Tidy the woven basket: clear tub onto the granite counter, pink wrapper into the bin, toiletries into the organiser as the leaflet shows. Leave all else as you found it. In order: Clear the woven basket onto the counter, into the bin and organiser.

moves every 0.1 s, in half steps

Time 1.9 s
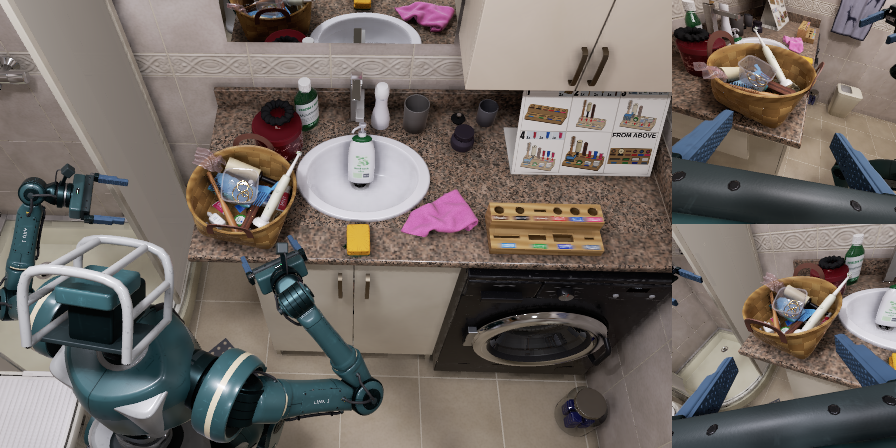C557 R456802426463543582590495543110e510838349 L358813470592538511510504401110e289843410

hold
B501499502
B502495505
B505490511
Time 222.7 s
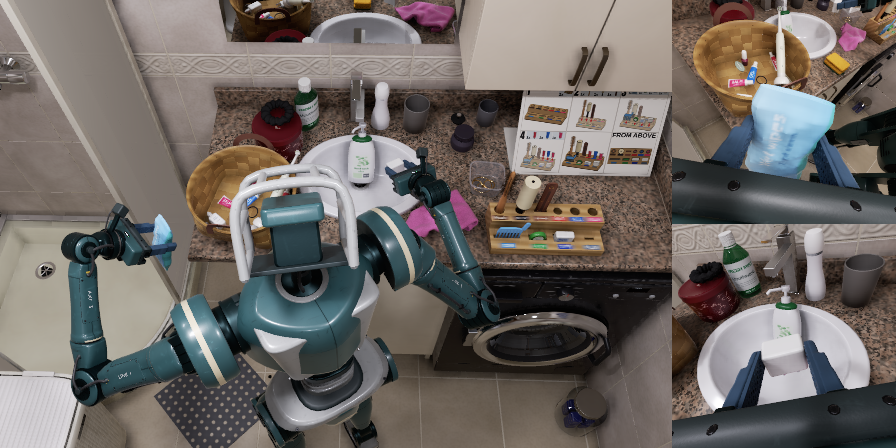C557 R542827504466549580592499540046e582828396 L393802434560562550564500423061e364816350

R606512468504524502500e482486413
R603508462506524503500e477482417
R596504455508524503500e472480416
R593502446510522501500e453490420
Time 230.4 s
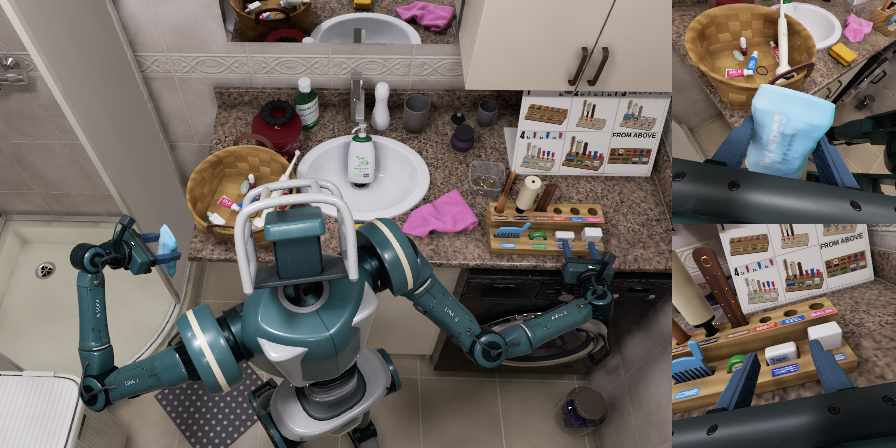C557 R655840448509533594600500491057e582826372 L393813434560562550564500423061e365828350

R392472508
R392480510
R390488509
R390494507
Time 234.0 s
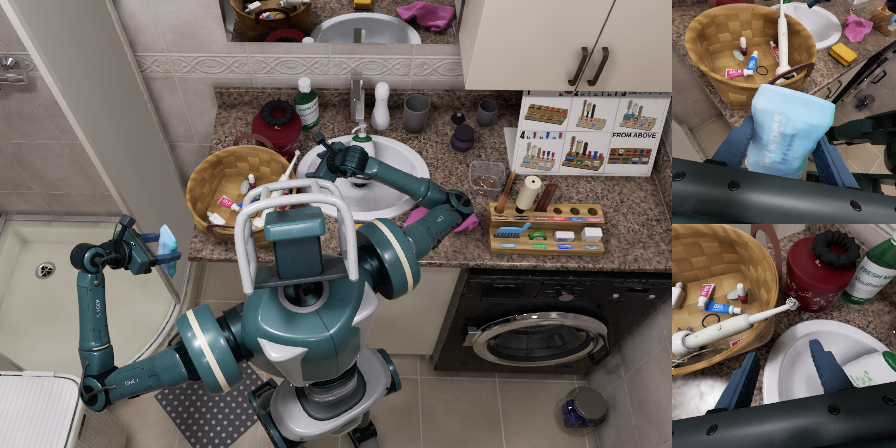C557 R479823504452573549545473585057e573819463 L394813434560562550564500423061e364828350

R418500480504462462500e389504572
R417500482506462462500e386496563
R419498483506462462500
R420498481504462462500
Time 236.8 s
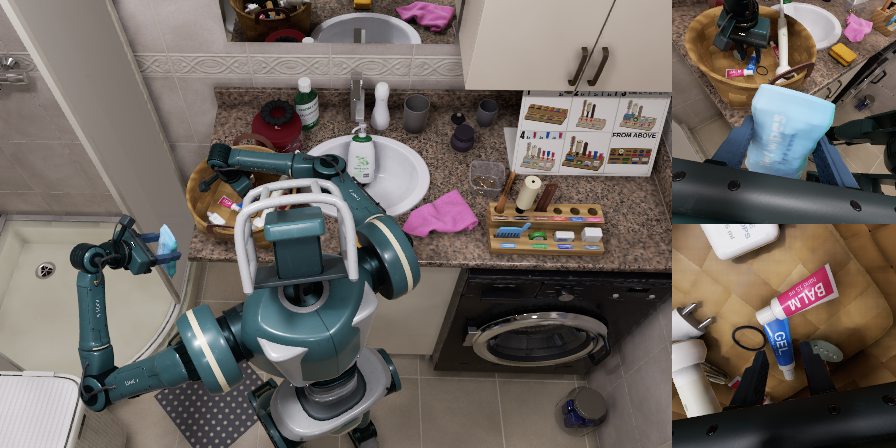C557 R431858503519598511436504577033e493798478 L393813434560562550564500423061e365828350

hold
R500502500
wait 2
R500502500
R502506498498500502500
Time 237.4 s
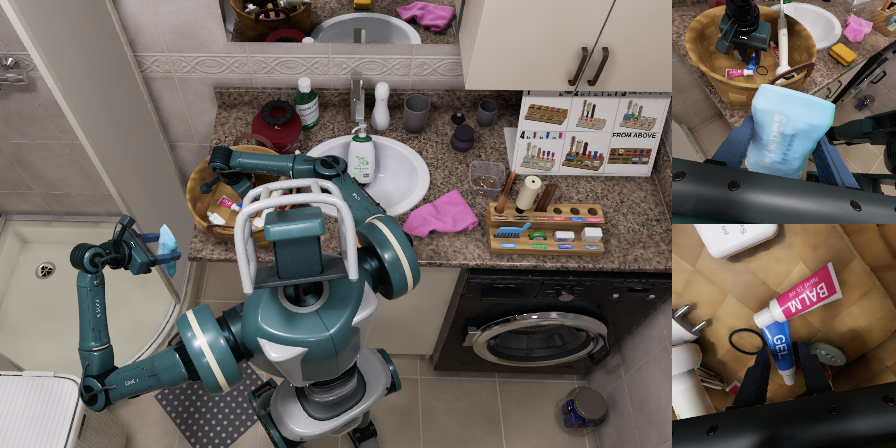C557 R431859503519598512436503577033e494800478 L393813434560562550564500423061e365828350

R504508498
R504510500498500502500
R502510504
R499508506
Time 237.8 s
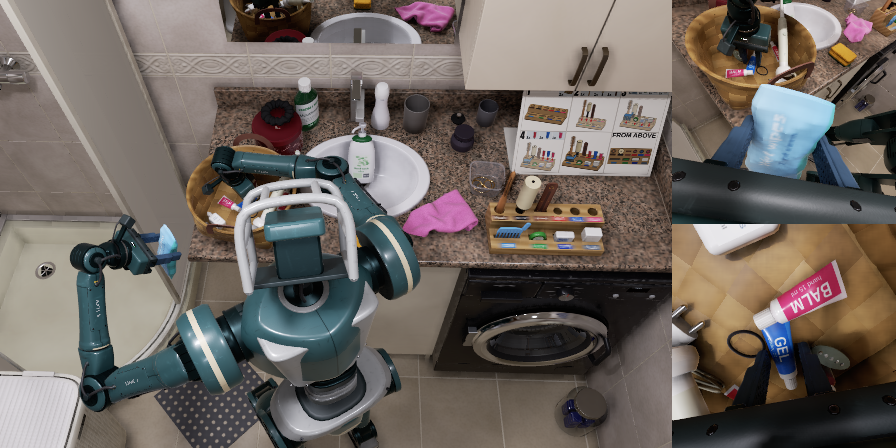C557 R432861503517598510436503577033e495801478 L393813434560562550564500423061e365828350

R497506506
R500500500
hold
hold
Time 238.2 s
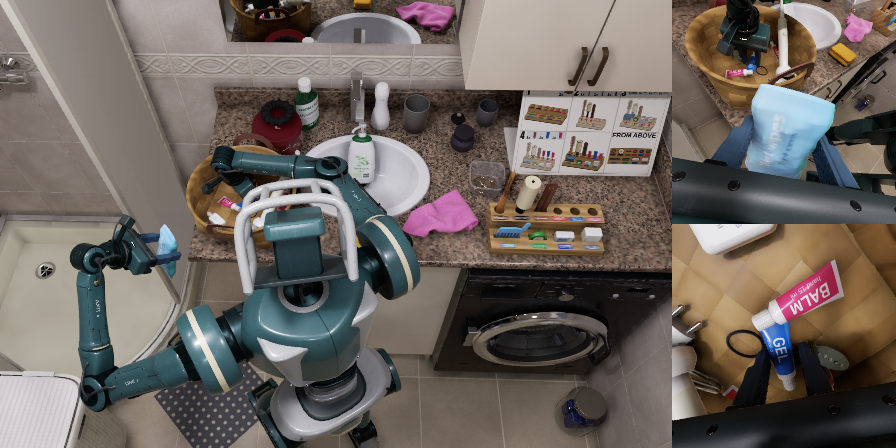C557 R432861503518598510436503577033e494801478 L393813434560562550564500423061e365828350

R500500500
hold
hold
hold
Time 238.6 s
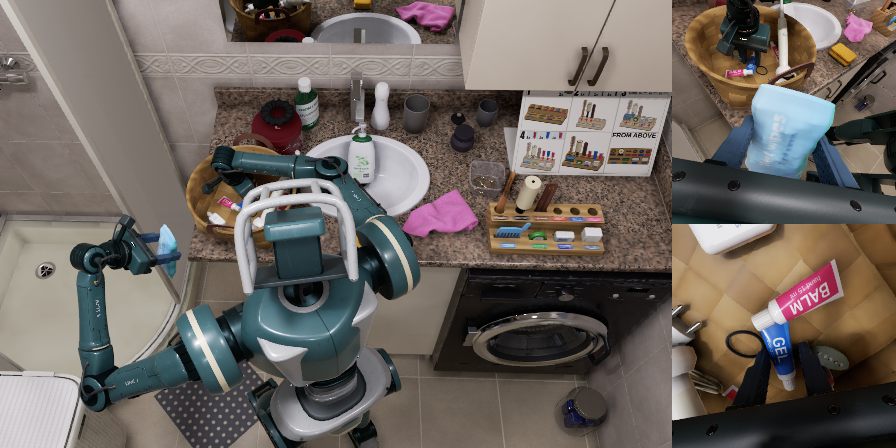C557 R432861503517598510436503577033e494801478 L393813434560562550564500423061e365828350

R500500500500500500496
R498498502
R496498504
R495500505
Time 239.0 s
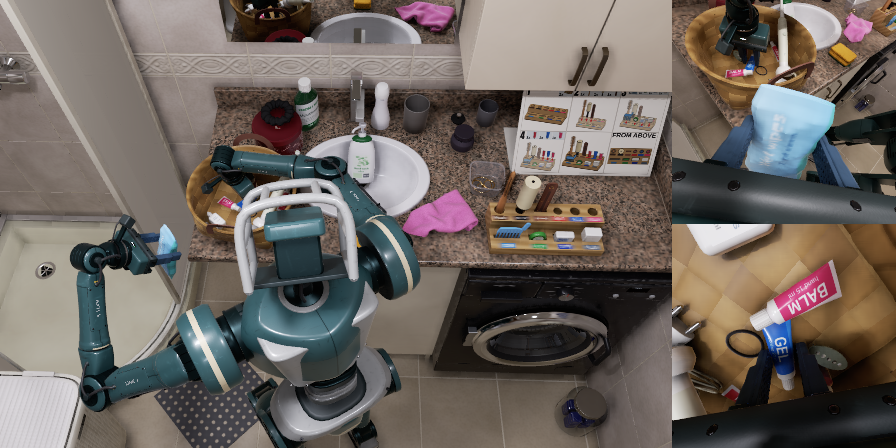C557 R431861503518598510436503577029e494800478 L393813434560562550564500423061e365828350

hold
R500504502
R500506502
hold
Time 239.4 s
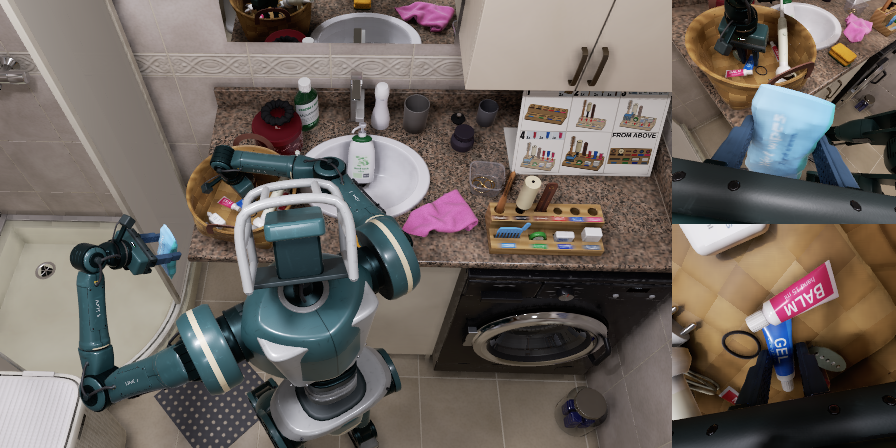C557 R431862504518598510436503577028e493801477 L393813434560562550564500423061e365828350

R500500500
hold
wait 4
R500500500500500500496
hold
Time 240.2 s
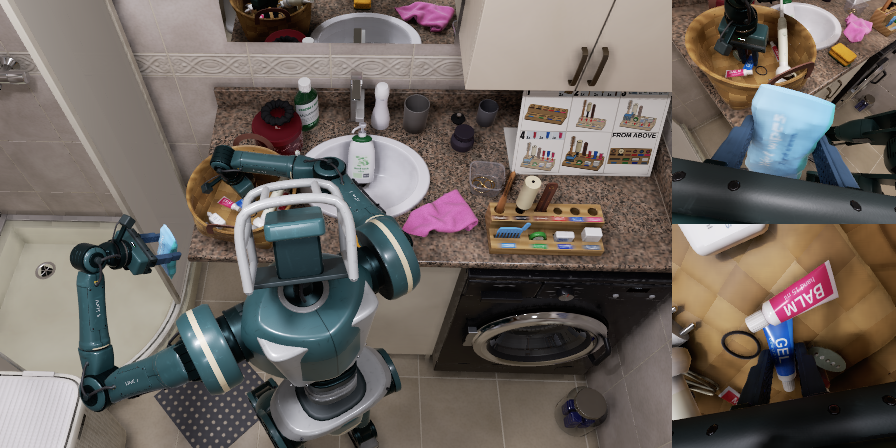C557 R431862504518598510436503577026e493801477 L393813434560562550564500423061e365828350

R500500500500500500496
hold
R500500500500500500496
R504494502
R509486507
R507466507
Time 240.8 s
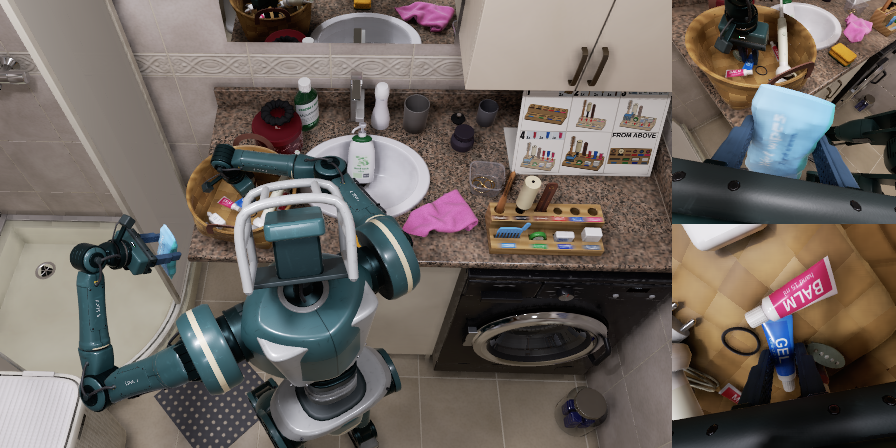C557 R432860505517598510436503577025e494800478 L393813434560562550564500423061e365828350

R504446502
R498426498
R495414493
R495404493
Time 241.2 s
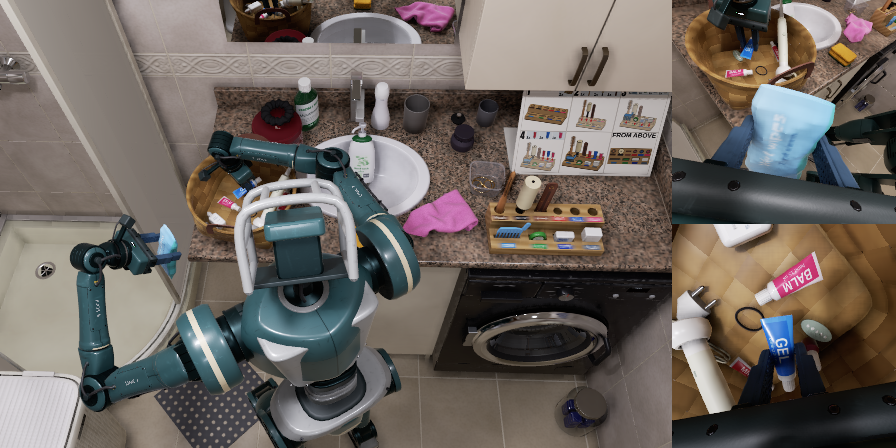C557 R432846505517598510437503577025e495793479 L393813434560562550564500423061e365828350

R495400493
R503414492499508508500e519450510
R511436489499520522500e550470522
R520458488498530532500e575494529
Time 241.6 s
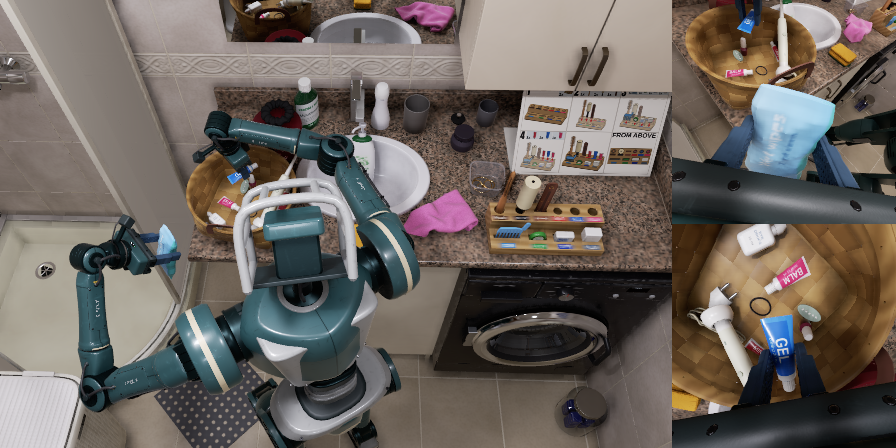C557 R432827503510599509442498581025e499783482 L393813434560562550564500423061e365828350

R524472487498536538500e591510529
R526474487497538540500e594516523 Le500500500
R528474487495538540500
R526474487495538540500
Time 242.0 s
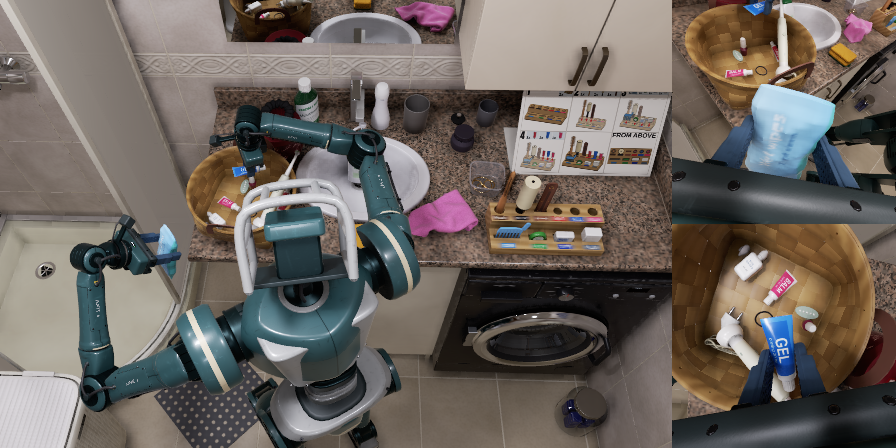C557 R437821500483598508469486594025e519786487 L393813434560562550564500423061e365828350

R525474489498536538500
R525474489498536538500e579530497
R527472489497538540500e575532493
R527472491497538540500
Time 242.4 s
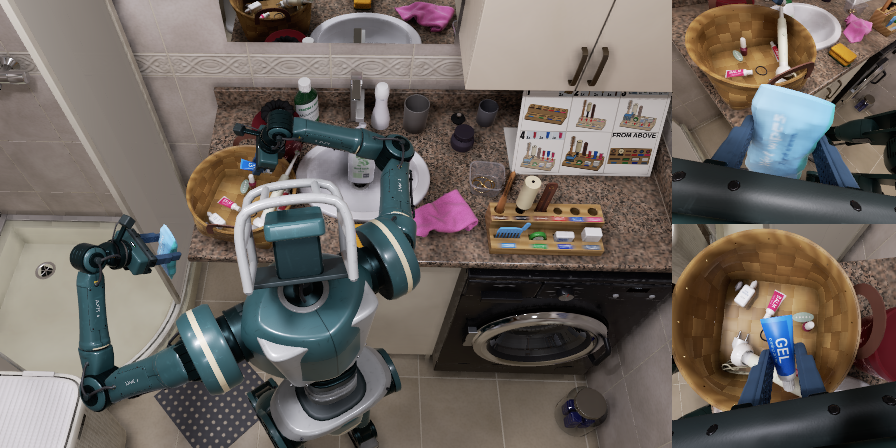C557 R443815498458589515501484599025e536792487 L393813434560562550564500423061e364828350

R527472491497536540500
R527470491497536540500
R529470491498538538500
R529470493498538538500
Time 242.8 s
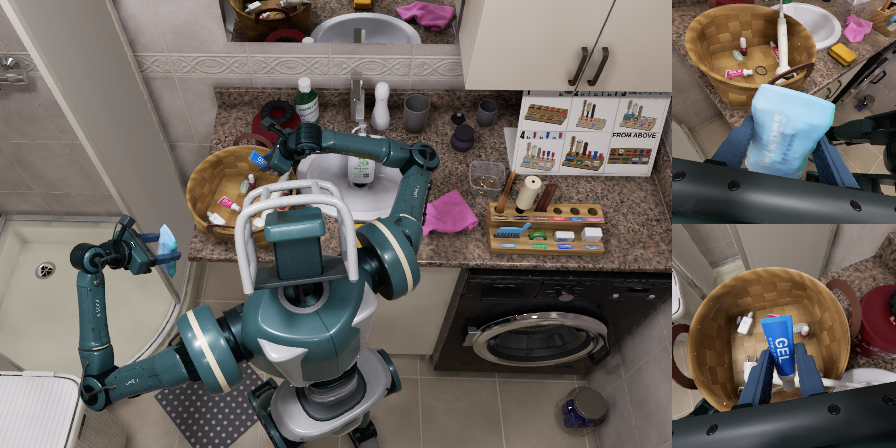C557 R449809496439574528532490594025e552796483 L393813434560562550564500423061e364828350

R529472493497536540500
R523480495497526528500
R510492497499510512500
R500498500500502502500
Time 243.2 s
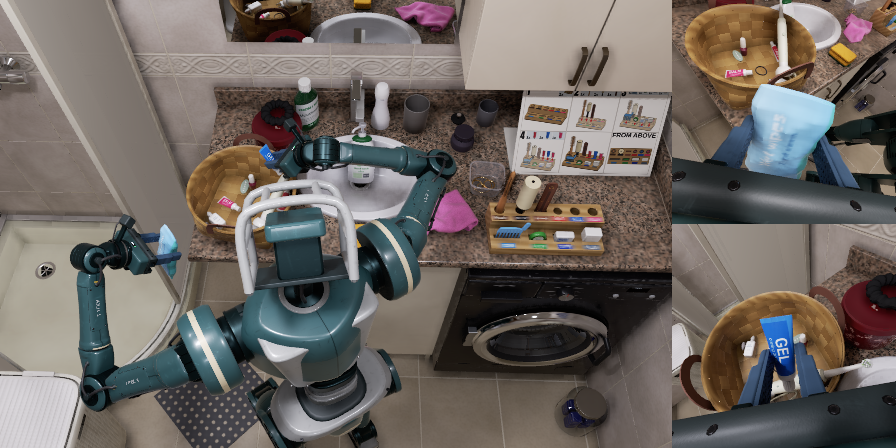C557 R454804495431561539550500587025e561798480 L394813434560562550564500423061e364828350

hold
hold
Re492516499
Re482538498
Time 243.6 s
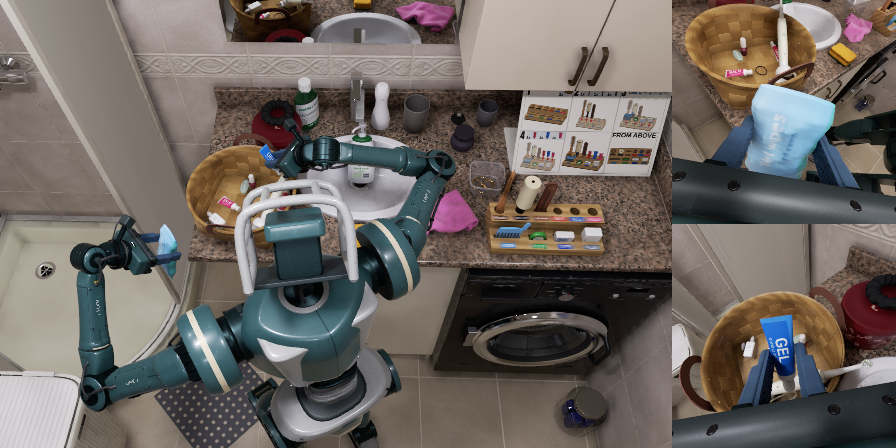C557 R453804495432561539550500587025e560799480 L393813434560562550564500423061e364828350

Re474552497
Re470556497
R500500502e464558494
Re461560491
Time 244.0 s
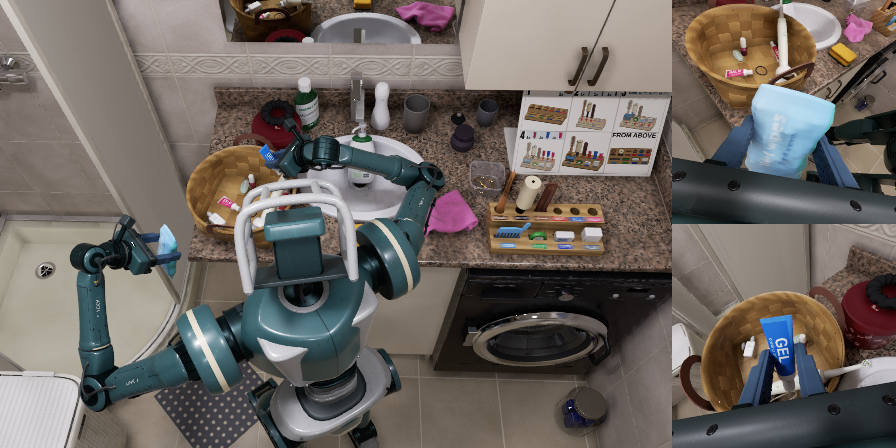C557 R453804495432562539550500587025e554811479 L393813434560562550564500423061e365828350

R500500502502500500500e457560489
Re451558486
R506502503500502500500e458552483
R541514511502510502500e512542469
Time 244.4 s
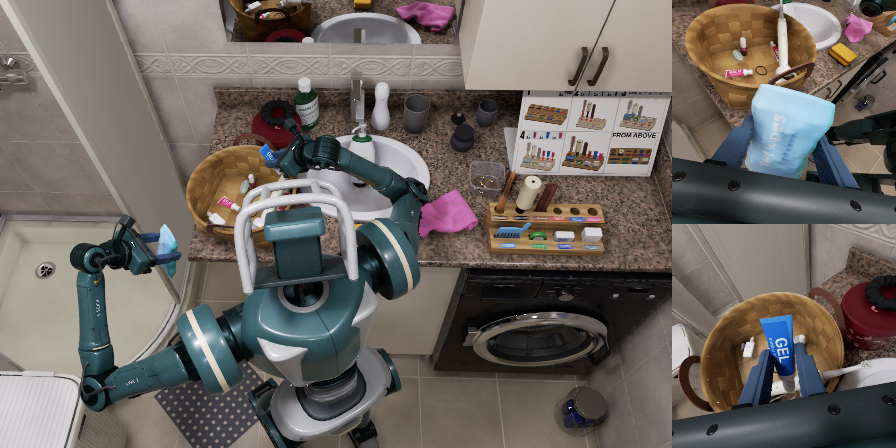C557 R454804495432561539550500587025e545823475 L393813434560562550564500423061e365828350

R580530521502518502500e574528456
R597536528502520502500e603516446
R597536531502520502500e604508438
R597538531504520502500e599504427
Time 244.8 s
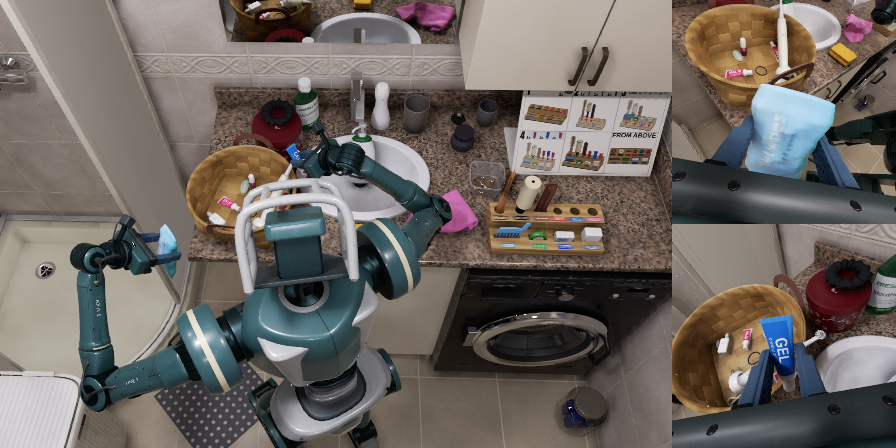C557 R473811501437559549562500579025e564828464 L394813434560562550564500423061e365828350

R599538530504522502500e592504418
R601534528504522502500e574506414
R600532524502520502500e555516410
R602530520502522502500
